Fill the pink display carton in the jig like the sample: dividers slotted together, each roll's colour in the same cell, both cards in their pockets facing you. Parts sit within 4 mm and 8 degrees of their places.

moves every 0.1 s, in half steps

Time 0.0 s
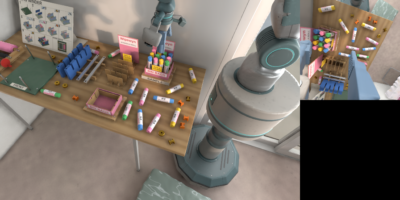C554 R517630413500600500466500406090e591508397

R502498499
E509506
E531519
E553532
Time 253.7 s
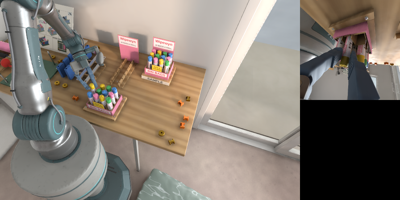C554 R435684402539570440585498553022e410559388

R501528494507500504500
R501518494507500504500
R503510495
hold
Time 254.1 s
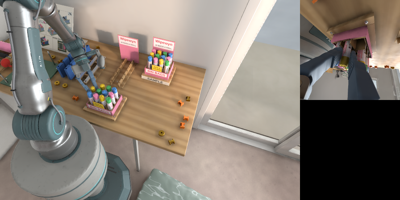C554 R436688402538573443585498553022e411560389

hold
hold
R499498497502500501509
hold
hold
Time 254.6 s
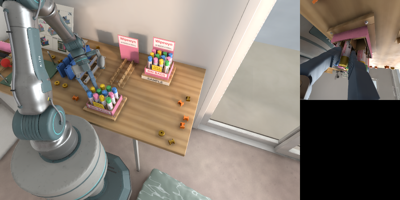C554 R436688402538573443585498553030e411560388

hold
hold
hold
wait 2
R499494502
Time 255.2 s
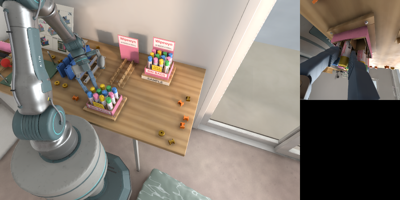C554 R436688402538573443585498553031e411560388

R498490508
R493478519
R488466532502498501500
R481464554504494505500
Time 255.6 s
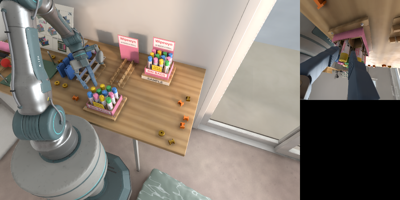C554 R434682407538574444584498554031e410559387

R479472576508490510503
R482486600512486515500
R484498617515480520500
R482506626518478523500
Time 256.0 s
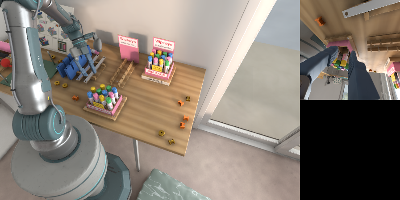C554 R430680430534583455577502564034e409561389

R482508627518478522500
R481508626520478523500
R482506627520478522500
R480506628520478522500
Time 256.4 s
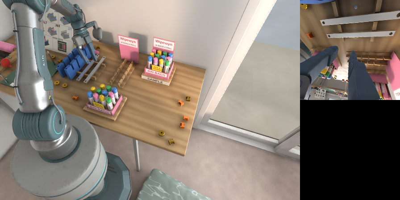C554 R425682457526592471565505575034e410567397

R482506629520476523500
R483506629521476524500
R481506627520478525500
R480506626520478523500
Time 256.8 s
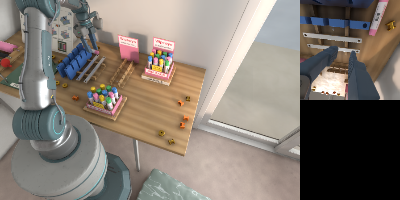C554 R421683485513598487551505586034e411576406

R482508624521478522500
R484520607518482520500
R489534584514486515500
R493554550510490511500
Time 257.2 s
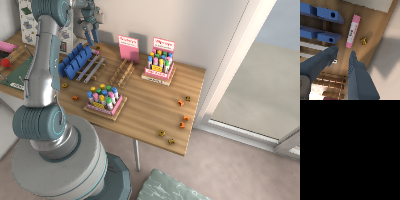C554 R418689506502600498540501592034e413591416

R496564521
R500556504
R500540500503500501500
R501518497
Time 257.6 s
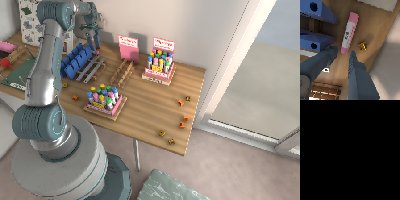C554 R417700507500600499538500592034e414597420

hold
hold
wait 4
R501506493
R502514490500502500500
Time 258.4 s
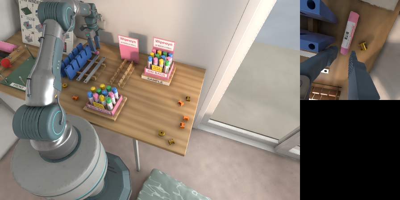C554 R417701507500600499539501592034e414598420

R502522490
R501528493
R499528494
R500524496
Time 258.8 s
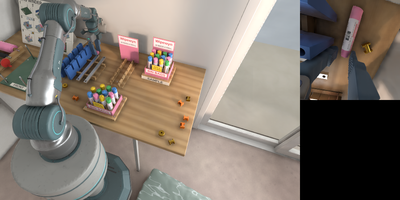C554 R417707506500600499539501592034e414600421

R500514496
R500508496
R500500496
hold
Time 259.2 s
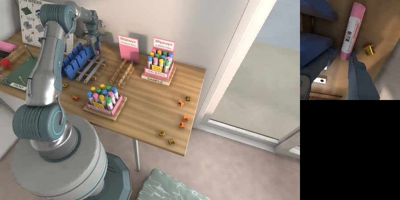C554 R417709506500600499539501592034e414601421

hold
R501498497502500499485
hold
hold
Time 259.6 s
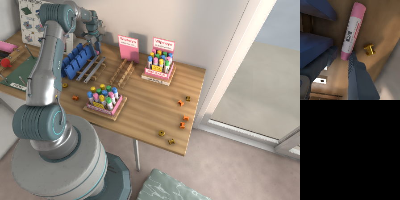C554 R417709506501600500539500592029e414600421

hold
hold
hold
hold
hold
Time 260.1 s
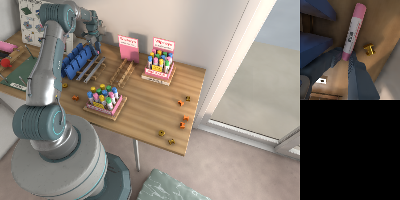C554 R417709506501600500539500592021e414600421

R501486497
R501472497
R501446497
R501424497
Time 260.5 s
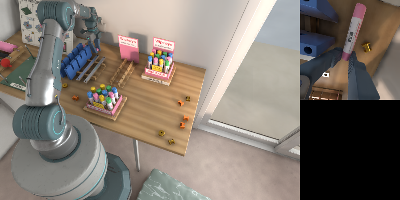C554 R417702506501600500539500592021e414597420

R501408497500498500500
R503406497500492500500
R508426494498478501500
R512450493498466501500
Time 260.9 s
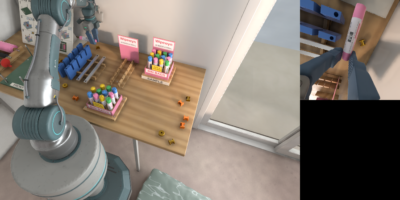C554 R418685505501600500529500596021e414589416

R518474496500454500500
R522484496500448500500
R524492496500444500500
R522496497500444502500
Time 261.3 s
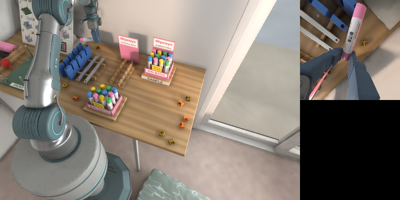C554 R422683505501600500491500600021e416588415

R522498497500444500500
R522498499502444500500
R523500500502444500500
R522506498500444500500
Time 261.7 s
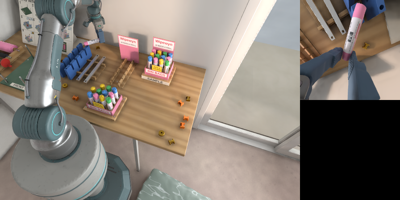C554 R427684505500600501451500587021e418588414

R521516497500444500500
R521522497500444500500
R524528496500444500500
R523530497500444500500
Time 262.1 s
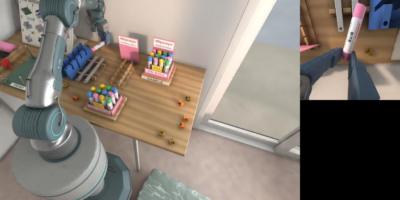C554 R432689505500600501420500560021e421590416

R523532496500444500500
R522530497500444500500
R521532498502444499500
R521532498502444499500
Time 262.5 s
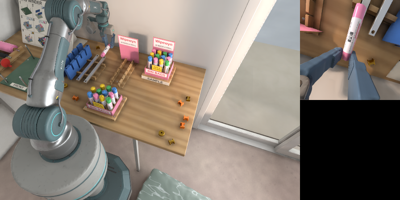C554 R436697505500600501403500523021e423594417

R522530498500446500500
R520532498500450500500
R516532497500462500500
R510530496500474500500
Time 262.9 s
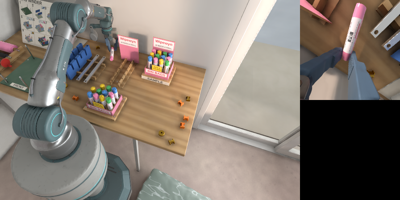C554 R440704505500600501400500490021e426598419

R504524498500486500500
R502516498
R500506498
hold
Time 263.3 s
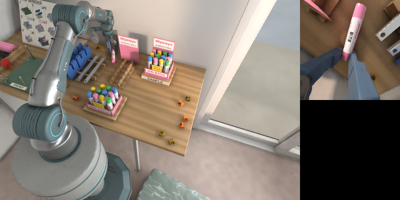C554 R440707505500600501401500486021e426600420

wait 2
R500498498
R500502498
R500506498
R500508498
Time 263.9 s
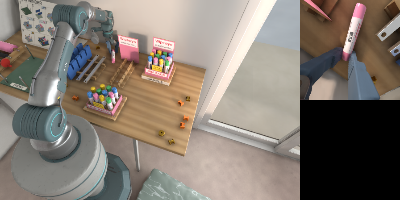C554 R440708505500600501401500486021e426601420

R500506498
R501506496
R500496498
hold
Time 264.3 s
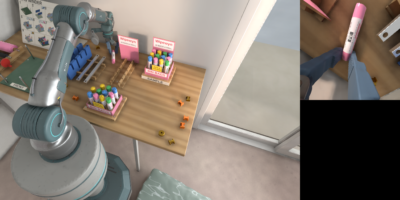C554 R440709505500600501401500486021e426602421

hold
hold
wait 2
R501498496500500500513
hold
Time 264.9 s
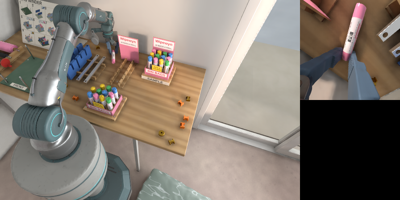C554 R440709505500600501401500486026e426601421

hold
hold
hold
hold
R498490498
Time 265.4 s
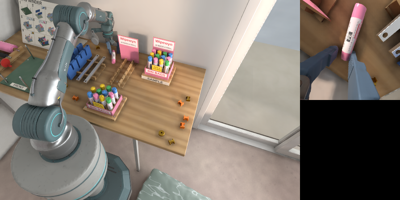C554 R440709505500600501401500486034e426601421

R496480497502500500500
R496460497504502503500
R497438495503506505500
R497412492507516511500
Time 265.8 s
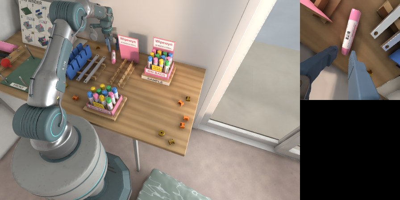C554 R439700505498600503401498489034e426596418

R497394490512528520500
R499384488514538525500
R496386486515542530500
R495402486516544531500
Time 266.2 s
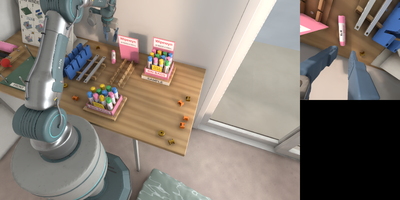C554 R438677502482597517404479516034e429580407

R496418486515546532500
R497438486510546533500
R497452484507546533500
R498464486505546535500
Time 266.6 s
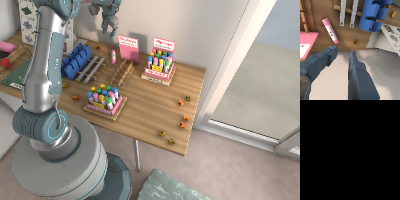C554 R437665500468589533422456544034e432569396

R498472485504546535500
R497486485502544533500
R497498484499544533500
R498506484496544535500
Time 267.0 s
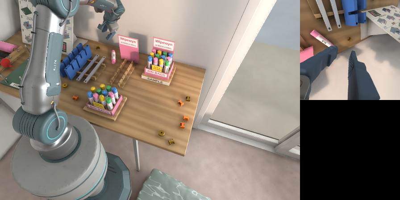C554 R437663497460580545454440565034e434565390

R498510483495546535500
R499510484494546533500
R497510485492546533500
R499512484492546531500
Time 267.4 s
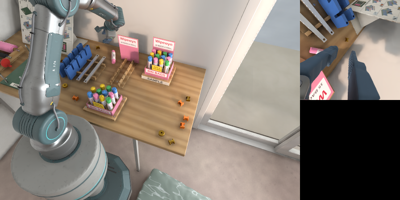C554 R437665494458572556495437577034e435563387

R500512483492546531500
R501510482491546531500
R501512482492546531500
R500514484491546531500
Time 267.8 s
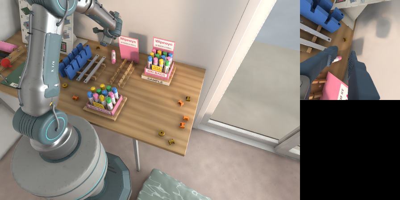C554 R437669491463566565535445576034e435561385

R500514484490546532500
R500512482489548529500
R500514482489548529500
R500522481490548528500
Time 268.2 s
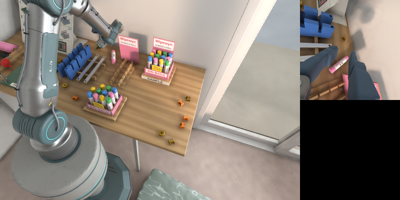C554 R438672488472564572571463560034e433559383

R502532481489546529500
R503540482488546529500
R503546482485546528500
R503550481483546528500
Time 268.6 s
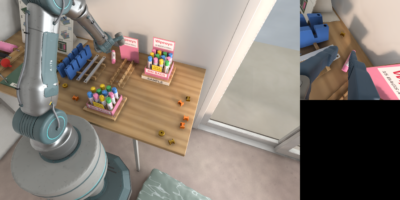C554 R439681484483566573593486534034e431560385

R505548484484542525500
R515546491487532518500
R529544503490520512500
R540540513495510505500
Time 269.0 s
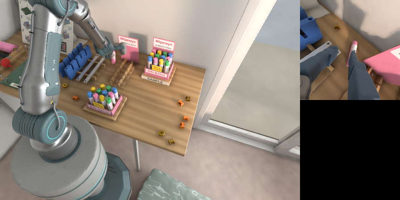C554 R443692484489571570599500515034e432564390

R544534517
R535524513
R523514509
R512506504
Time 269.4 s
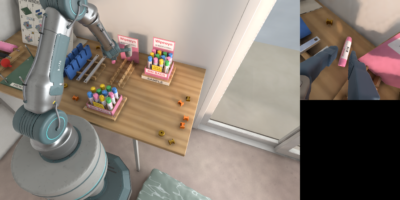C554 R450697487490571570599500515034e437570395

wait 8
R498496500
hold
hold
R498498498
hold
hold
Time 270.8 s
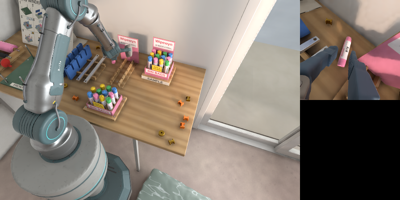C554 R450697487490571570599500515034e438570395

R498506500500502500500
R498514500
R498524500500502500500
R498528500
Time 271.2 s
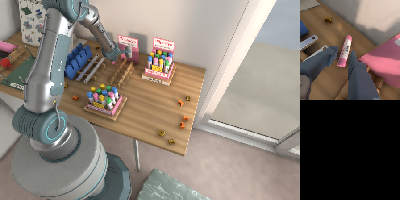C554 R449700487491571570599500513034e438572397

R498530500
R498524498
R496514497
R496506498
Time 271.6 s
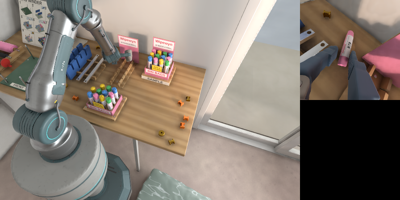C554 R449706487491571570599500513034e439576400

hold
hold
hold
R498498498500500500485
hold
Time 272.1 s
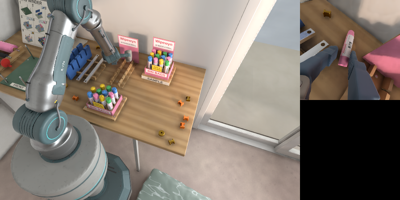C554 R449706487491571570599500513034e439576401

hold
hold
hold
hold
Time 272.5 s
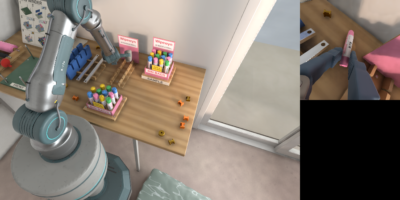C554 R449706487491571570599500513022e439576401

hold
hold
R500488498
R500476498
R500452500
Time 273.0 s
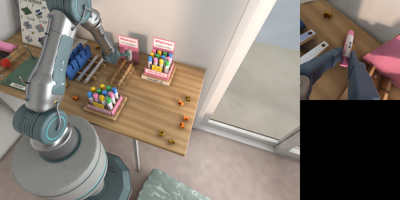C554 R449704487491571570599500513021e438575400

R498430500
R498408498
R500394498
R500390498
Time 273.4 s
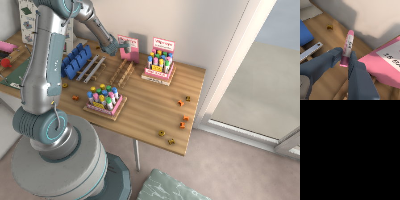C554 R449686487491571570599500513021e434564389

R499398496
R497422490494500499500
R496448483490498497500
R495476477486496496500
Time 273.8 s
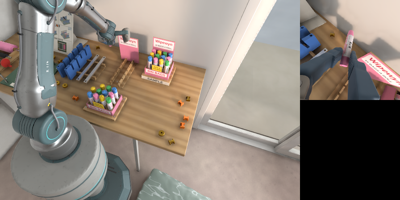C554 R448670485491574567599499514021e430556378

R494492471485496494500
R495500469483496493500
R493500468483496493500
R494500466481496494500
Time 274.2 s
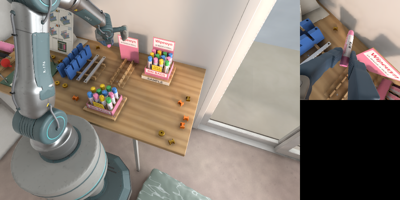C554 R447669479493581558599496517021e428553375

R495500464481496494500
R493500462479496492500
R491502455475494491500
R490500444468494489500
